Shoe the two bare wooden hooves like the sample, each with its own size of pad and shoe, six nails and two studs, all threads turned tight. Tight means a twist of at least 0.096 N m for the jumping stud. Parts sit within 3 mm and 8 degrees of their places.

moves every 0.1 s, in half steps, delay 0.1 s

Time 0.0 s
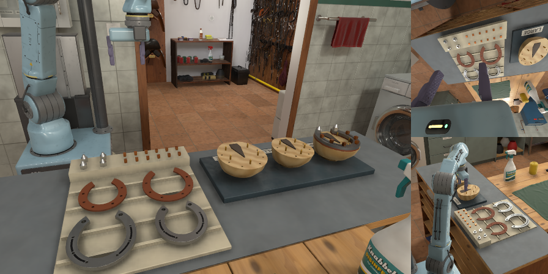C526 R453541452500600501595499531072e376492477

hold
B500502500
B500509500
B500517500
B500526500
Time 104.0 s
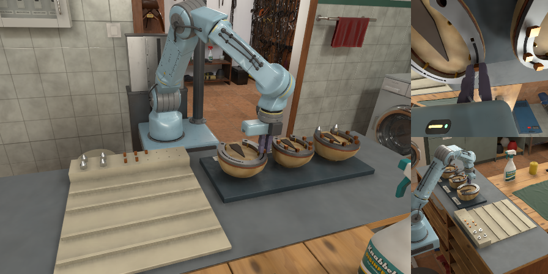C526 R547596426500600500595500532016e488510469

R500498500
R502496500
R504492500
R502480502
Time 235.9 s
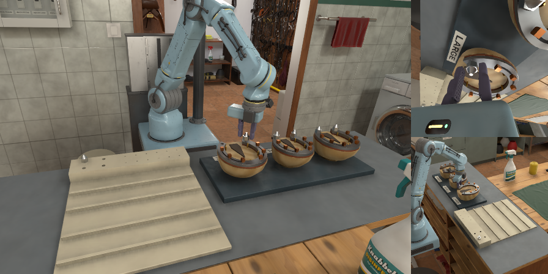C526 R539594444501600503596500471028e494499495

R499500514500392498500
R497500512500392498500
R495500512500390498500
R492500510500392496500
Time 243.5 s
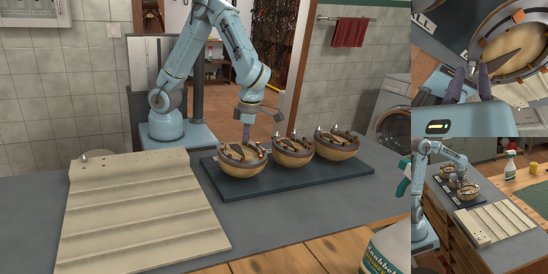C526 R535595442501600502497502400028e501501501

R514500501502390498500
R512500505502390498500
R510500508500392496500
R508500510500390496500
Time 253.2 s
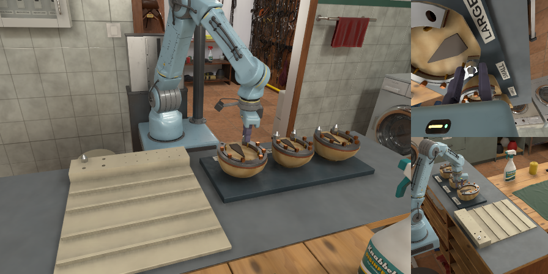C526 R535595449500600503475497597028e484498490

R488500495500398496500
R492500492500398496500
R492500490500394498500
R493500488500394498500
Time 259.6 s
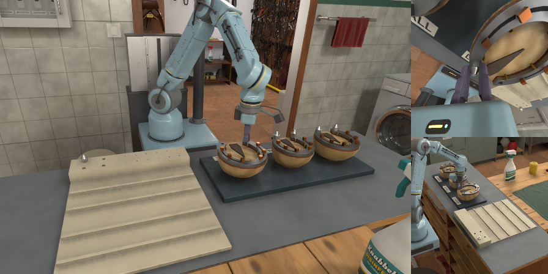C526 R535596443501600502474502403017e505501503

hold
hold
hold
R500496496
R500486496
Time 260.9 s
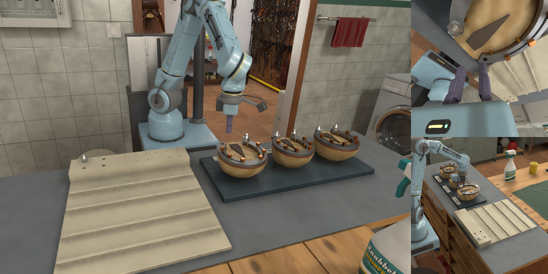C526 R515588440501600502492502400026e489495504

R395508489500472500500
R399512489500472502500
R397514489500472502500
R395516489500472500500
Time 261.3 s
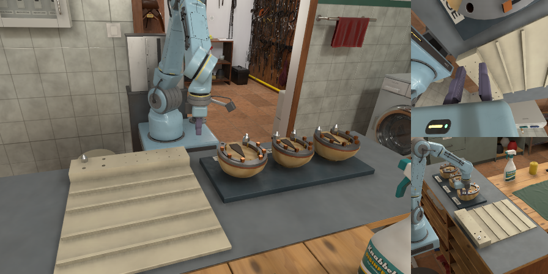C526 R492590437500600502513502401026e480493502

R393516487500472500500
R395516489500474500500
R395516489500474500500
R395516489500472500500
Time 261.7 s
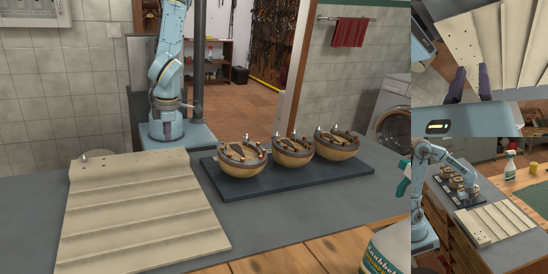C526 R469593434501600502533501406026e473493497

R395516489500472502500
R395514489500474502500
R393514487500472500500
R395516487498472500500
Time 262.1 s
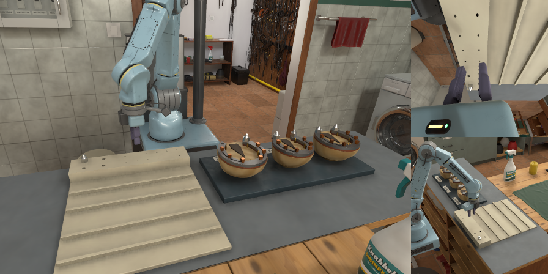C526 R445597431500600501552501415026e467495489

R393516489498472500500
R397514489500472500500
R401514491500474500500
R422516492500480500500
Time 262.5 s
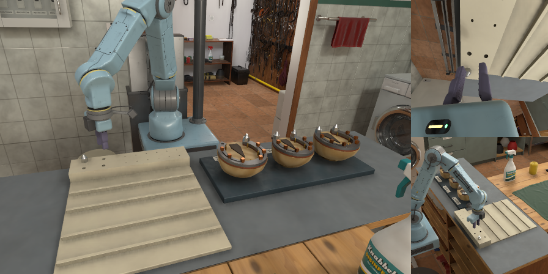C526 R422600429500600500569500428026e457499480

R454516496500488500500
R482514497
R494508500498498502500
R498504500
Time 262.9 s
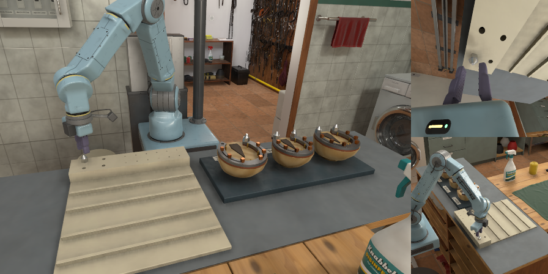C526 R413603428500600500575500434026e453501476

R500500500500500500500
hold
hold
hold
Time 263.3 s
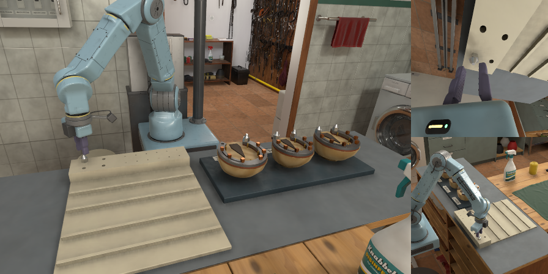C526 R413603428500600500575500434026e453501476

hold
R500518500
R500532500500502500500
R500534500e501514476
R500524500500500500474
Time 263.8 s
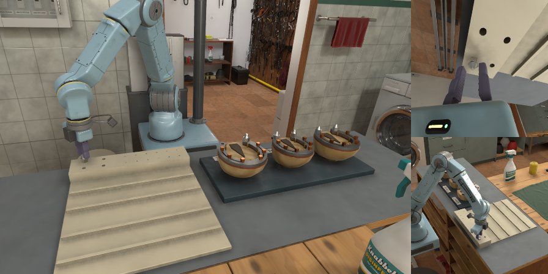C526 R413609428500600500574500433026e453503473

R498512500500500500500
R494502504
R498500502
hold
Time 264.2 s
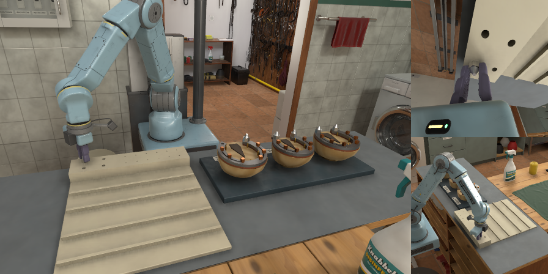C526 R412610428500600500574500433017e453504472

hold
R500474500
R504448500500498500500
R520444503500490500500
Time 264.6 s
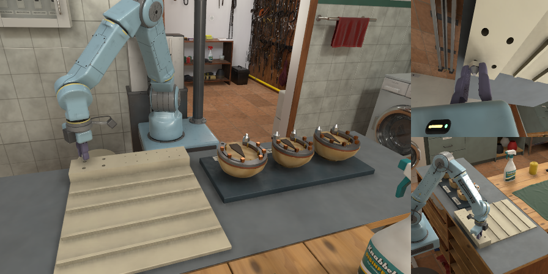C526 R413605428500600500575500434017e454502475

R540458504500482500500
R558472507500472500500
R570484507500466500500
R578488506500464500500
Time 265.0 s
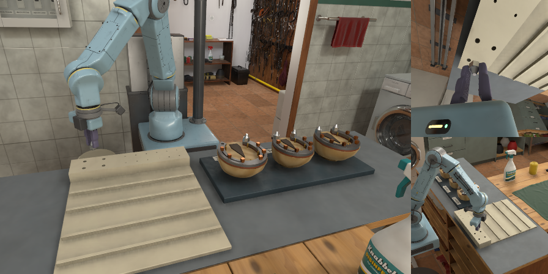C526 R424598430500600500586500450017e458497484

R576488508500464500500
R576490508500464500500
R576490508502464500500
R578488508502464498500
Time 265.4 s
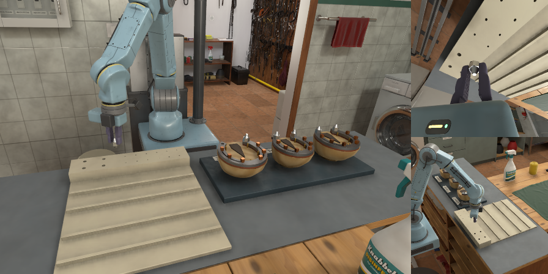C526 R441595432499600500597501475017e462494492

R578488508500464498500
R574490508500464500500
R576490508500462500500
R578488508500462500500
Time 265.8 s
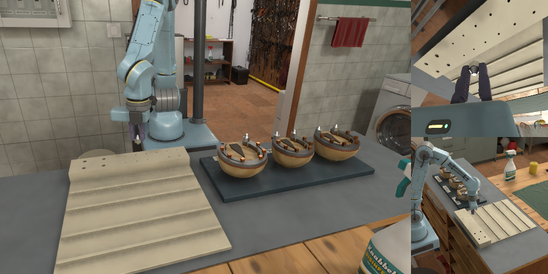C526 R459593434500600500600500504017e465492498

R576488508500464500500
R576488506500464498500
R576488506500466498500
R576490508500464500500
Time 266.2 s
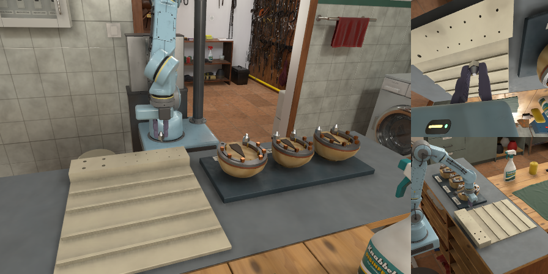C526 R475590436500600500595500531017e468491501

R576490508500464500500
R576490508500464500500
R576490508500464500500
R578488508500464500500
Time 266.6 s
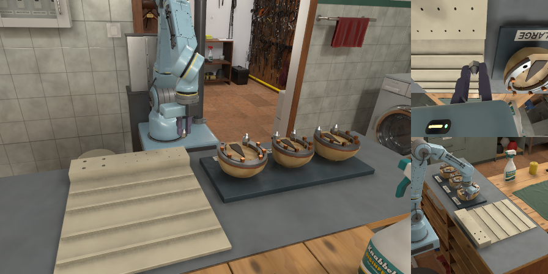C526 R493588438500600500583500556017e471492502

R576488508502464500500
R570490507502464498500
R564492507500464498500
R564500507500468500500
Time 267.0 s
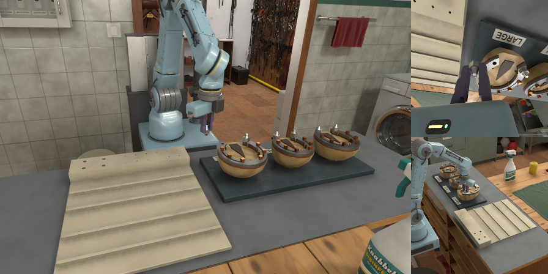C526 R508586440500600500564500577017e475492500

R562510507500474500500
R540522504500484500500
R514528503
R502522500
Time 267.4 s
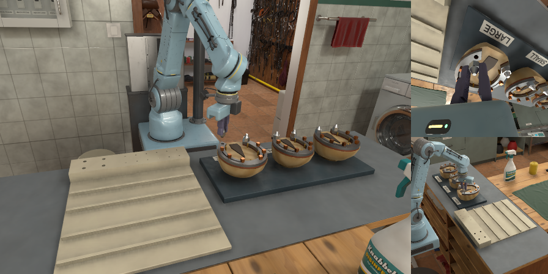C526 R517590441500600500553500585017e479494497

R500512500
hold
hold
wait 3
R500506498502500498500
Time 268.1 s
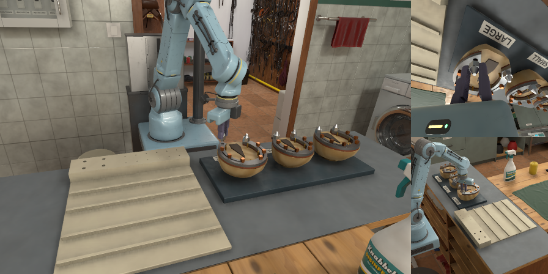C526 R517591441500600500554500584017e480495496

R500512498502500496500
R500512498
R502508500500500498500
R502506500
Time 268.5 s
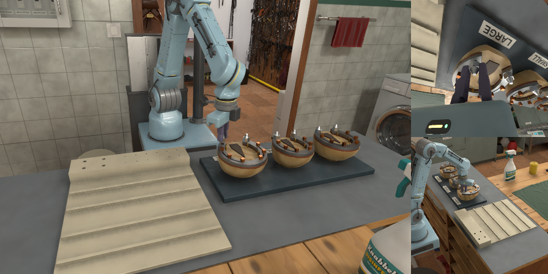C526 R517593440502600501553498584017e480495495

R500506500
hold
hold
R500504498502522500500
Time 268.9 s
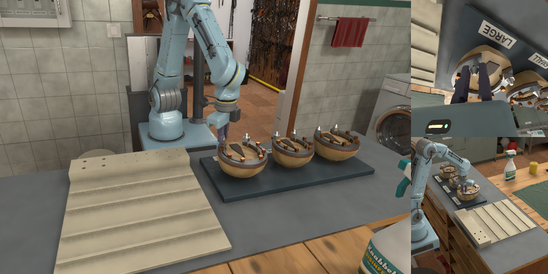C526 R517594440502600501553498584017e480495495

R502506498502546500500
R504506496502572500500
R504508496502594502500
R502508494502600502500
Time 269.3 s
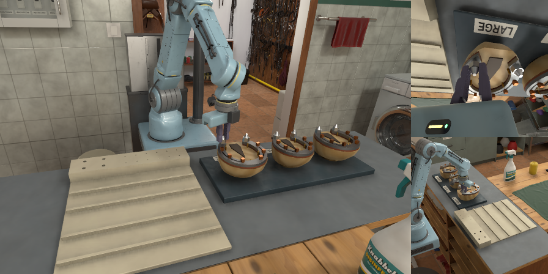C526 R518594440502600501588498548017e483495495

R502508494502604502500
R500508492502602502500
R498508492504602500500e526506503
R496508494504604500500
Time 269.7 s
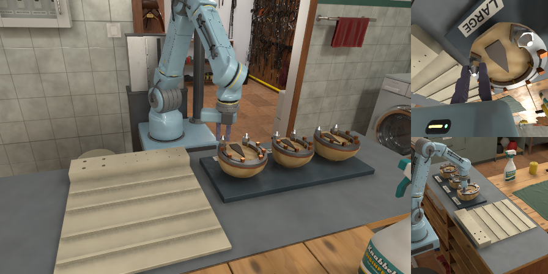C526 R518594438502600501596498473017e487496496

R494508494502604502500
R494508494502604502500
R492508496502602502500
R492508498502604502500
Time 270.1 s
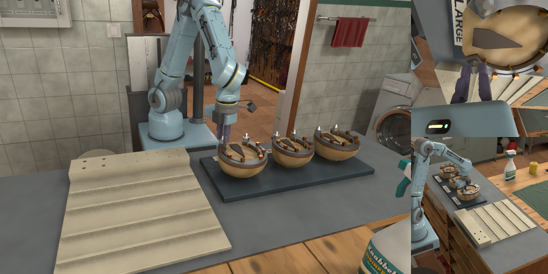C526 R518594437502600501550500413017e491497498

R490508498502604502500
R490508500502602502500
R490508502502604502500
R490508504502604502500
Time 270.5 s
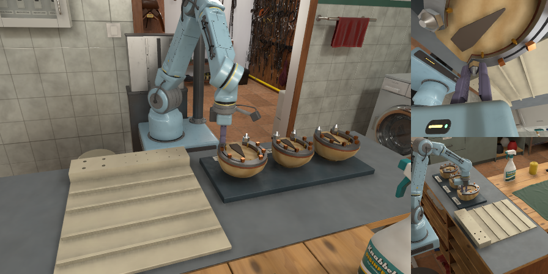C526 R516594436502600501474502403017e495498500

R490506506502604502500
R492506508502606502500
R494504508502600502500
R494502508502582502500
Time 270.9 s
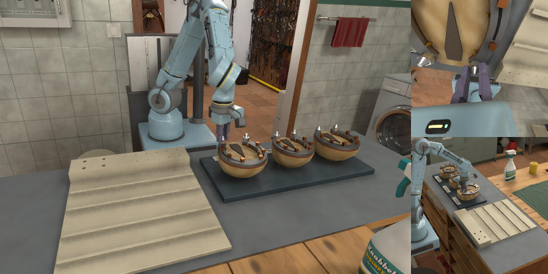C526 R515594437502600501414502448017e501499504

R496500506502558502500
R498500504502534500500
hold
hold
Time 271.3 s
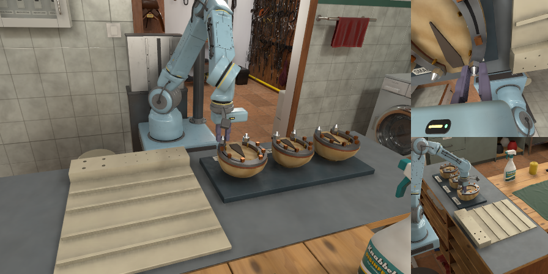C526 R514594438502600501404502474017e504500506

R498500502502500500511
hold
R500500502
hold
